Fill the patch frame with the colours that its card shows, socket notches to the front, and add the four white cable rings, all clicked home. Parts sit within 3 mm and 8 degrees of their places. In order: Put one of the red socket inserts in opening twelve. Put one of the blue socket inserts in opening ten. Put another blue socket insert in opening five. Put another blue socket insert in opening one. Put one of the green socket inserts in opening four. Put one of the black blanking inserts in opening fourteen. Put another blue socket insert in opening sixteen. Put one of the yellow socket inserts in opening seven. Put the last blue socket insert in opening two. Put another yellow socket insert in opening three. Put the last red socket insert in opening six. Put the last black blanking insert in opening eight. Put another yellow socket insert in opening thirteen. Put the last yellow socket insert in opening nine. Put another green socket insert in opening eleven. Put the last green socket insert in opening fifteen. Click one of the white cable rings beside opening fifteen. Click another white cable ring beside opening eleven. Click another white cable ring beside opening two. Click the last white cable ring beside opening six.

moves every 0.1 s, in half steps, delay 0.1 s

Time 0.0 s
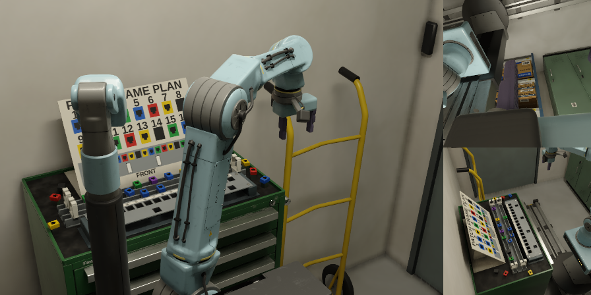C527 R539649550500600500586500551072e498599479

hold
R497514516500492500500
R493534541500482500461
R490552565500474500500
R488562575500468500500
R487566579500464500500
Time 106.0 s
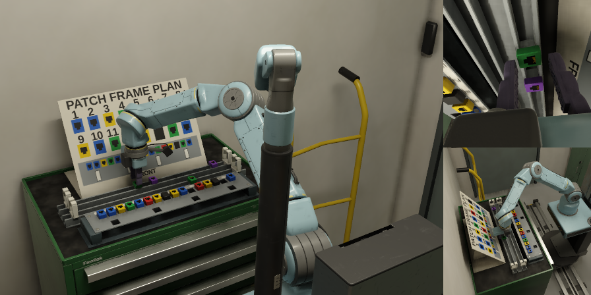C527 R438713597499600500448500586033e512636572

hold
hold
R500500500500500500467
Re503504505
hold
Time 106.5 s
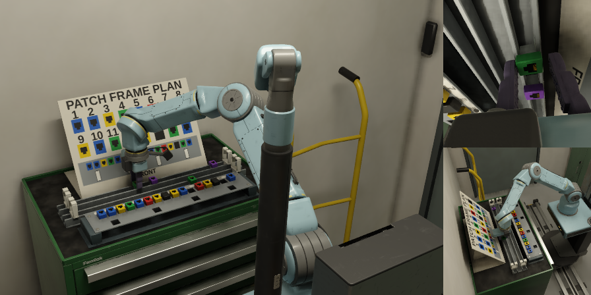C527 R438716597499600500448500586033e512637573

hold
hold
hold
hold
hold
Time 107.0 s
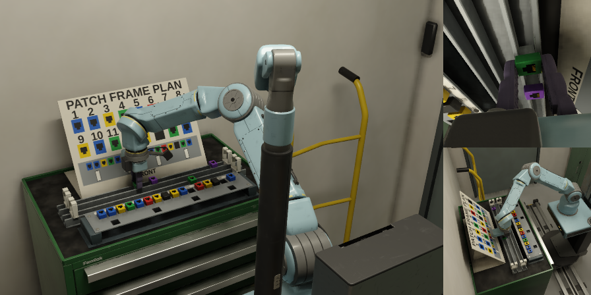C527 R438716597499600500448500586024e512638573

R502468498
R509436498
R533426491
R559438484
R580460480
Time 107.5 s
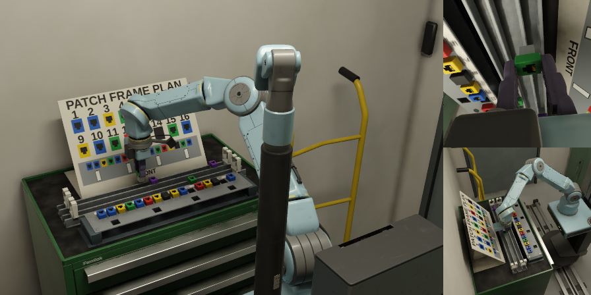C527 R443704596499600500448500586024e516632570

R589482476e577452475
R593492477e578456472
R595492477e573458464
R593498477500500498500e568462461
R584510479
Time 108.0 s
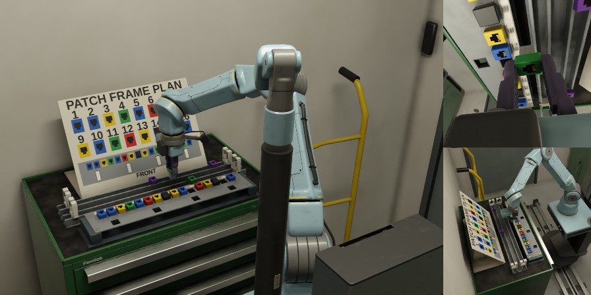C527 R466699591499600500448500586024e536618561

R558530486
R530542492
R511532498
hold
hold
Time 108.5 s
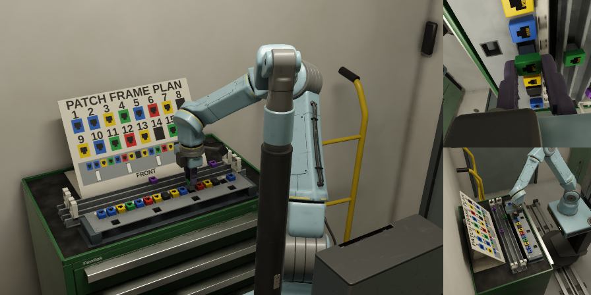C527 R479706587500600500448500586024e545615558

hold
R500510500
R500520500498500502500
R500526502
R500530502
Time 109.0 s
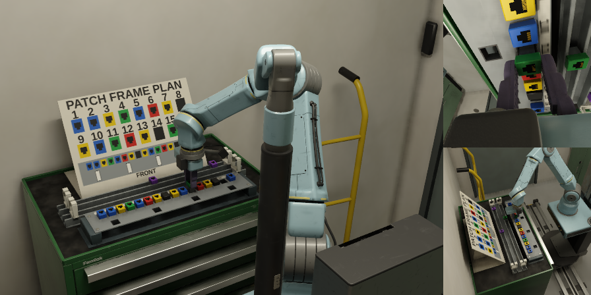C527 R479708587499600499448500586024e544616559

R500532500
R500528500
R500510502
R500496502
R500494502
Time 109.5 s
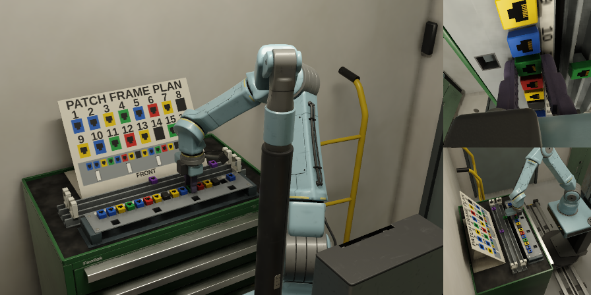C527 R479713587499600500449500586024e543617561

hold
hold
R500494502500500500510
R500494502500500500508
hold
R500496502
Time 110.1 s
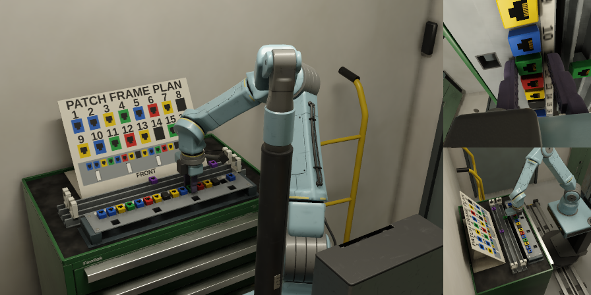C527 R479712587499600499449500586033e544617561

hold
hold
hold
R500488500
R502478500
R502476521
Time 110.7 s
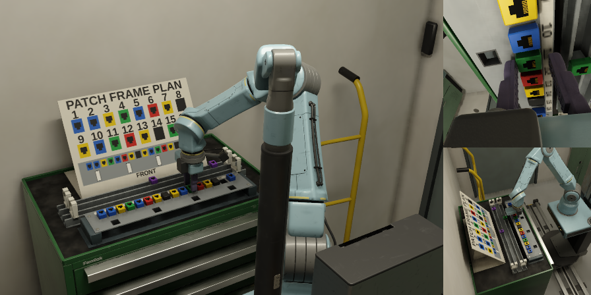C527 R479710587499600499449500586033e544617560

R501480545
R500490567498498500500
R498500575
R499520561e497534542
R498530536e497528532
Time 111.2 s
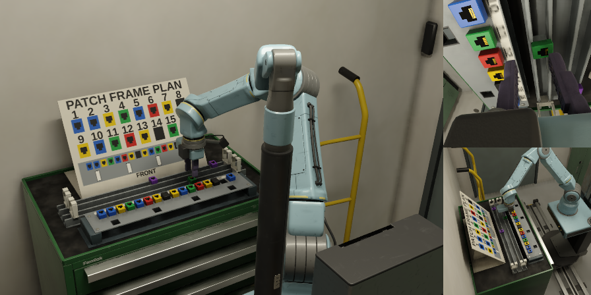C527 R479708602499600499448501585033e544620565

R501522516e499516516
Re499504504
hold
hold
R498510500502500498500
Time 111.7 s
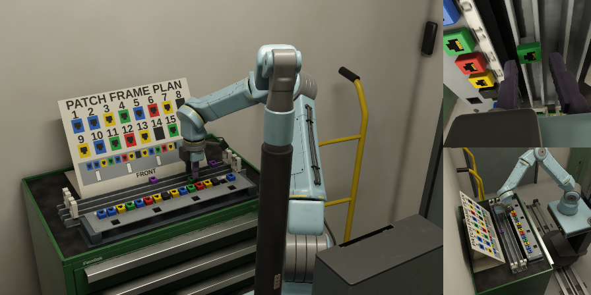C527 R479712605499600499448501585033e544624569

R498520500504502499500
R498522502502502498500
R500518502
R500510502
hold
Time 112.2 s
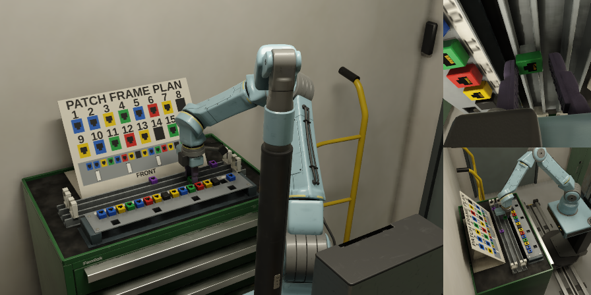C527 R479716606500600500449500586033e542625570

hold
R500500500500500500467
hold
hold
hold
hold
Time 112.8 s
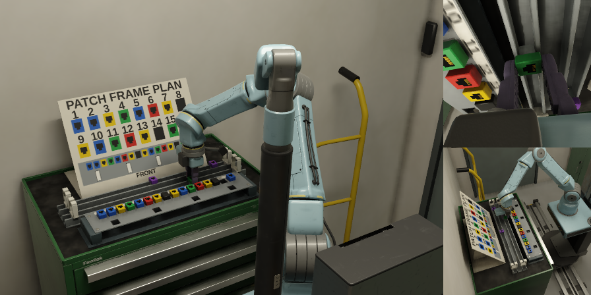C527 R479716606500600500449500586025e542626571

hold
hold
hold
R502470500
R507442497
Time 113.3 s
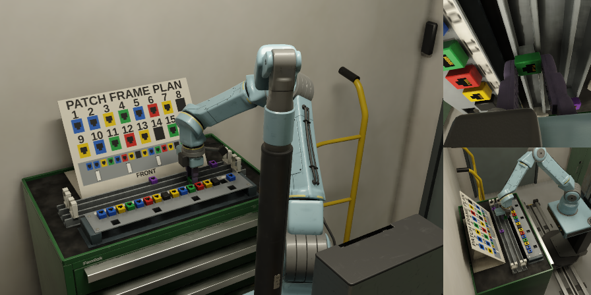C527 R479716606500600500449500586024e542626571

R524430493
R543436491e539466459
R564450487
R577470486
R575492485
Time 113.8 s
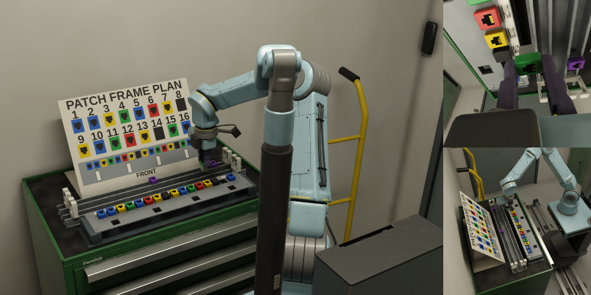C527 R490699604500600501449499586024e550617560

R566514488
R542534493
R517544497
R504530501
R500510500
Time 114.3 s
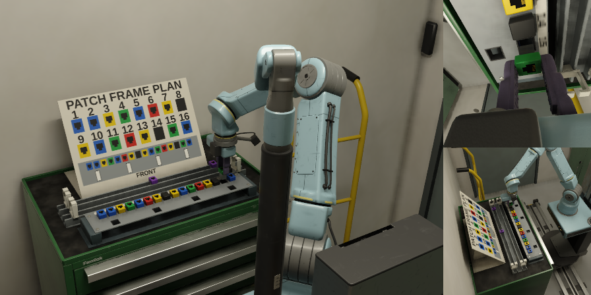C527 R502706601500600500449500586024e558614556

hold
hold
R500510500
R502520500
R502528502
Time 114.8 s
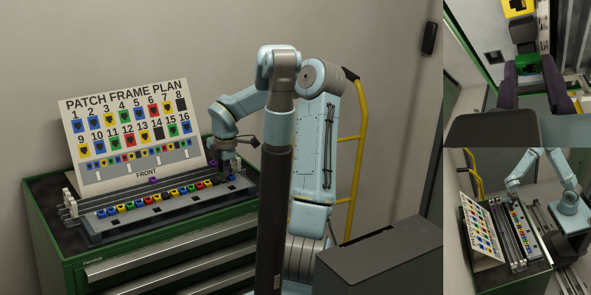C527 R502708601500600501449500586024e558615557

R500530500
R500532500
R500528500
R500510500
R500496500
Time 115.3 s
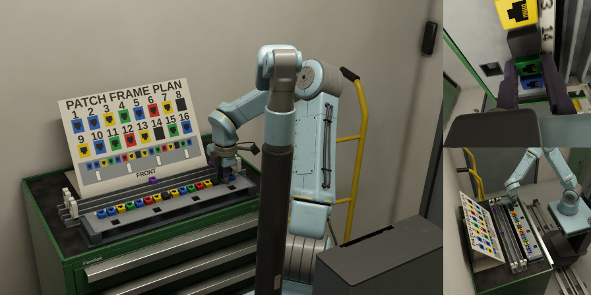C527 R502713601500600501449499586024e557616560

R500494500
hold
hold
R500494500498500500510
R500494500498500500508
hold
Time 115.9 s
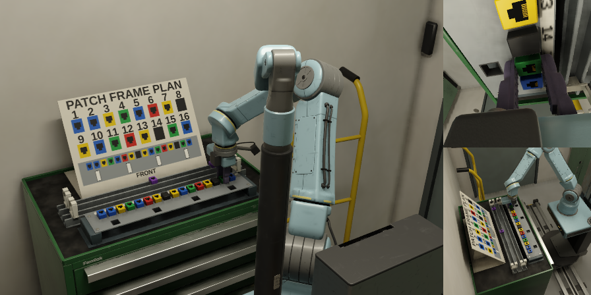C527 R502713601500600501449500586025e557616559

R500496502500500500500
R500498502
hold
hold
R500490500
R502478502502500500512
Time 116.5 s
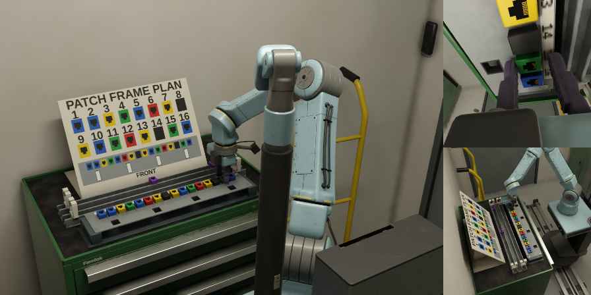C527 R502712601500600500449500586033e557616559

R505470526e510500500
R507470555
R510476580498498500500
R509478592500498500500
R510480598
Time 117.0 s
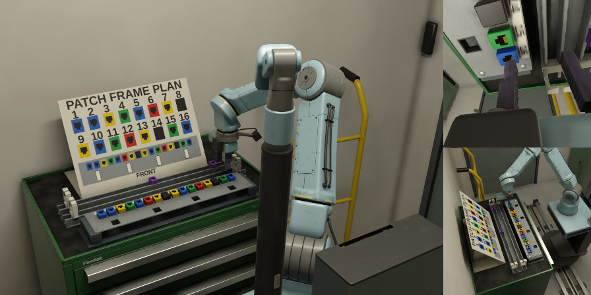C527 R504705612500600501448499586045e559618562

R511484594
R510496580
R506508559
R502508531
hold
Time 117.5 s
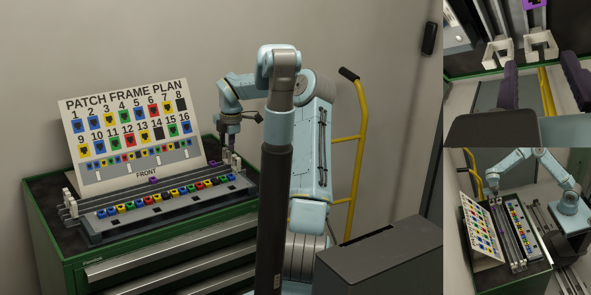C527 R506702635500600501448499585045e556628573

hold
R500500500
hold
R502504500498500500500
R502510500
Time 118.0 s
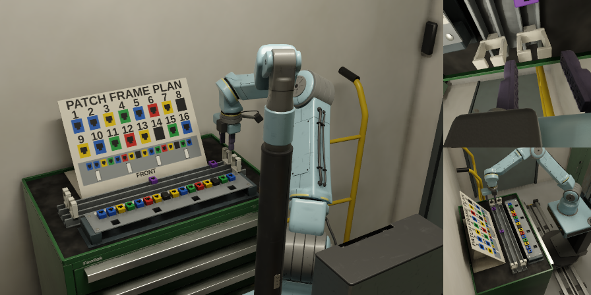C527 R506703636500600501448499585045e556629574

R502520502
R500526502
R500526502
R498522502
R500512500
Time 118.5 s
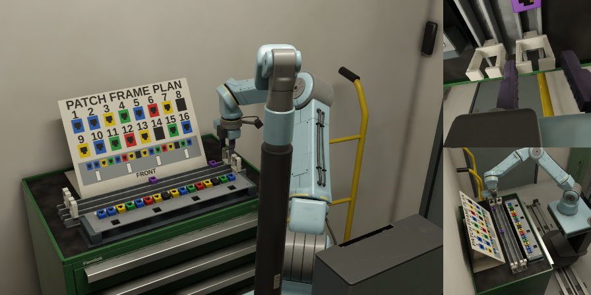C527 R506709637500600500448500585045e556631576

hold
hold
R500500500500500500460
R500500500500500500460
R500500500500500500460
R500500500500500500462
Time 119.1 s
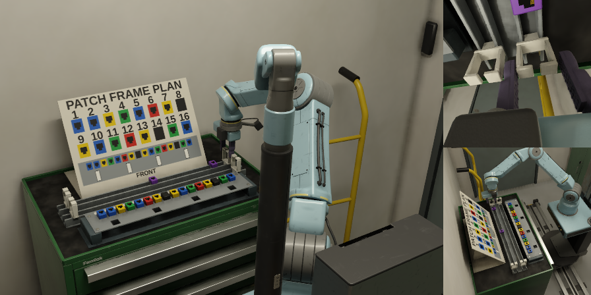C527 R506710637500600500448500585038e556632576

hold
hold
hold
hold
R500462500e504492493
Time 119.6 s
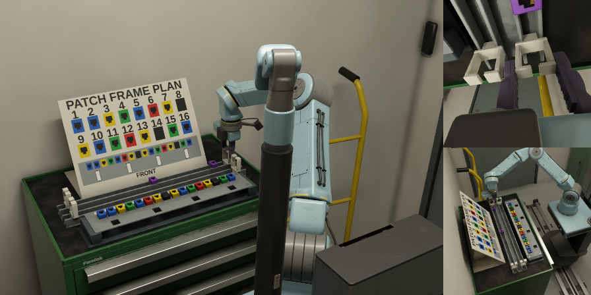C527 R506710637500600500448500585037e556632576

R499426496
R500410480
R502420460
R507454430
R508490404
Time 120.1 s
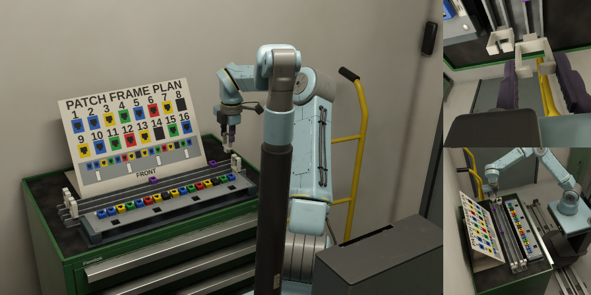C527 R506693632500600501448500585037e556624569

R508512395
R508518395e519458432
R508520393
R510522398
R505530419
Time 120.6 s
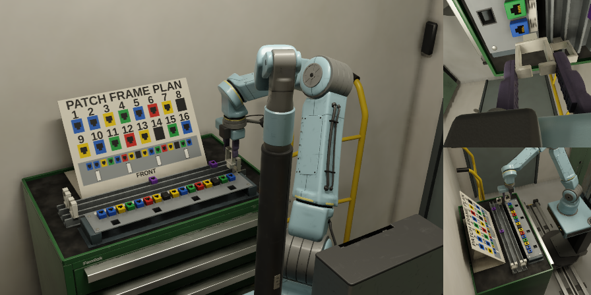C527 R509694604500600501448500585037e561610549

R503538447
R502526474
R502508492
hold
hold
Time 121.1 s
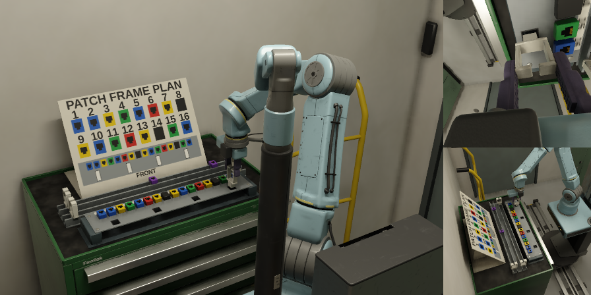C527 R510700591500600500448500586037e560607542

hold
R500508500498502498500
R498518500499502496500
R498524500
R500522500
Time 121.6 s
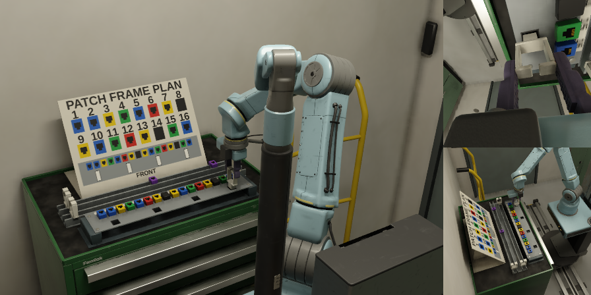C527 R510702591502600500449501586037e560608544

R500528500
R500528500
R500510500
R500496500
R500492500
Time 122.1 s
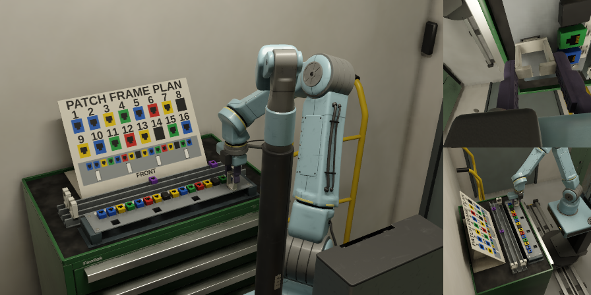C527 R510706591501600501449500586037e560608546

hold
hold
R500492500498500498510
R500492500498500498508
hold
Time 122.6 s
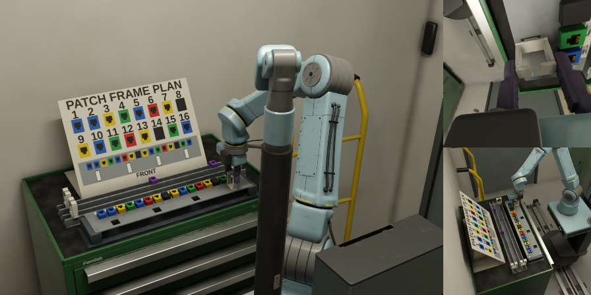C527 R510706591501600500449500586038e559608545

hold
hold
hold
R500482498
R502466500
R504464521
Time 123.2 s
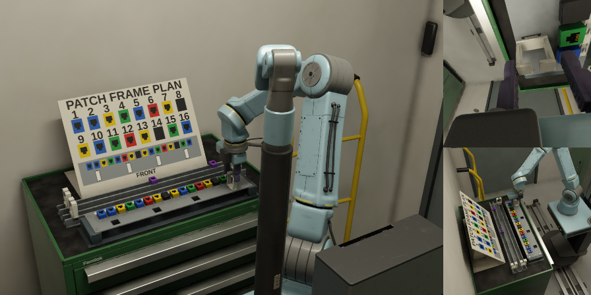C527 R510703591502600500449501586045e559608544

R506478548
R508494575500500502500
R509504590e516540569
R511510594e513546572
R509514594502498500500
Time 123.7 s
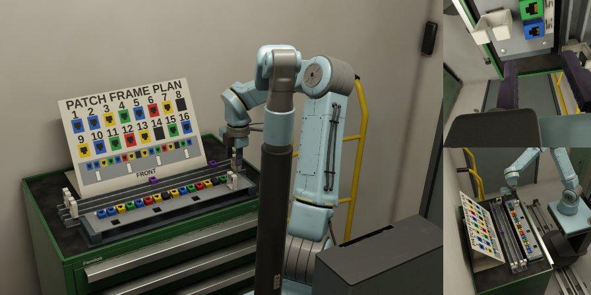C527 R512699606501600500449501586045e562612552

R508518577
R507520555
R502512527
R500504508
hold
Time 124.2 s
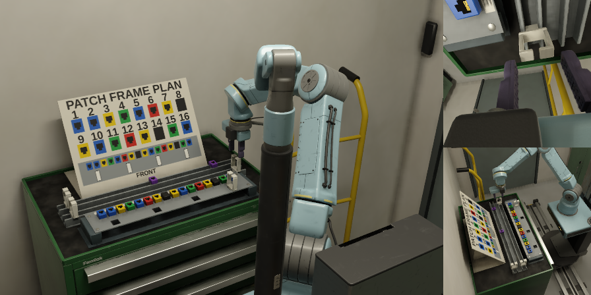C527 R513703624501600500448500585045e562622565

hold
R500514500500500502500
R500528502499502504500
R499532504
R498526502
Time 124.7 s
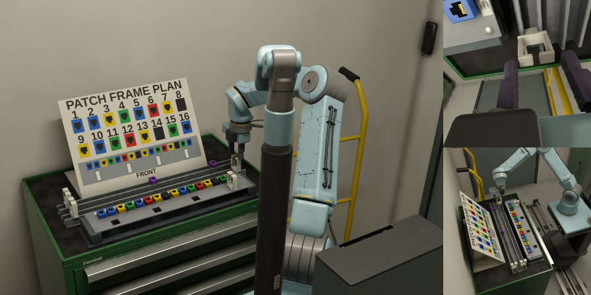C527 R513706624500600500449500586045e562623566

R498514500
R500504500
hold
R500500500500500500460
R500500500500500500460
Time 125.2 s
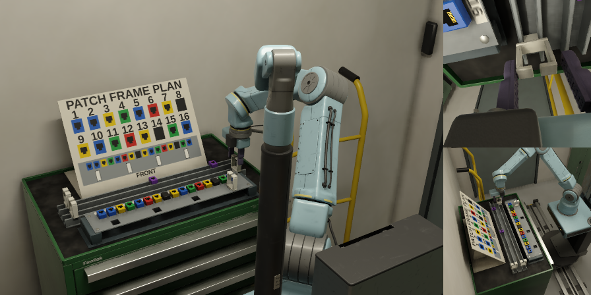C527 R513710625500600500449500586045e562624568

R500500500500500500460
R500500500500500500490
R500500500500500500490
R500500500500500500490
hold
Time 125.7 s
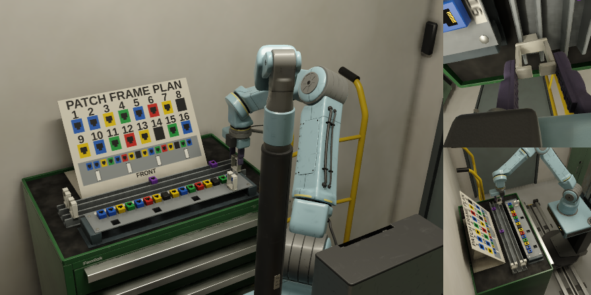C527 R513710625500600500449499586037e562624568

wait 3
R498466498
R496436491
R481432465
R467448444
R456472429e486468460
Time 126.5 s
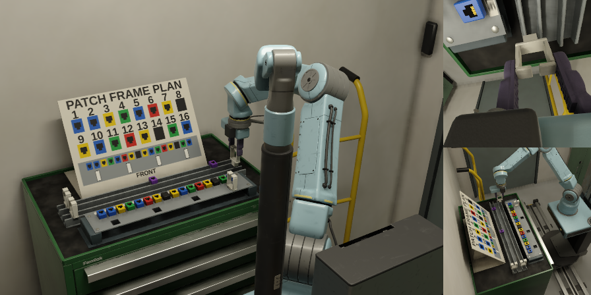C527 R511699621499600501449499586037e561619562

R452492418
R449500415
R447500415
R448500417
R450500418
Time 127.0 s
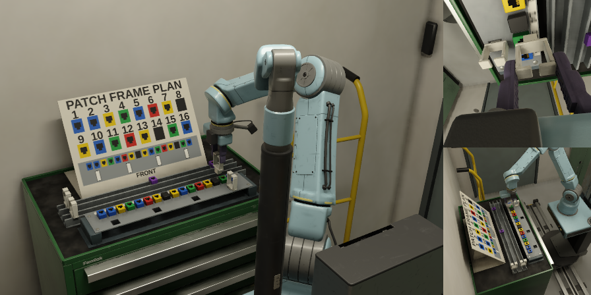C527 R500695602500600501449499586037e555611551

R449500415
R452504420
R462520439
R476532460e487506512
R489524483
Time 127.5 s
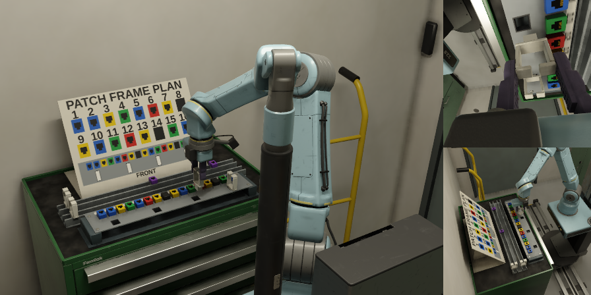C527 R485697578500600501449499586037e548606542

hold
hold
hold
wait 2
R502502500498498498500
R502506500
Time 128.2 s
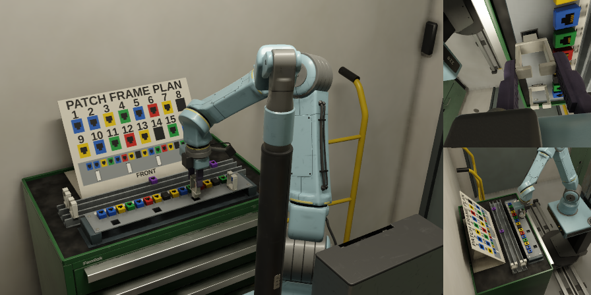C527 R484700576499600500449500586037e547607544

R502516502
R500524500
R500526500
R500524500
R500522500
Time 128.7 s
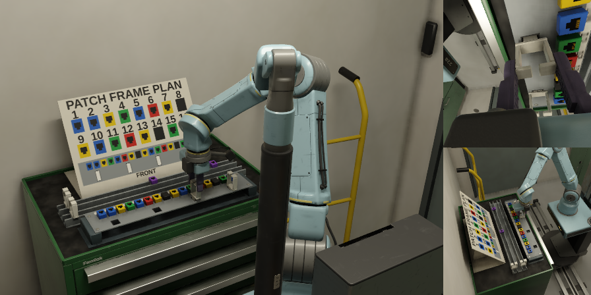C527 R484705576500600499448501586037e546609547

R500522500
R500510500
R500496500
R500494500
R500492500
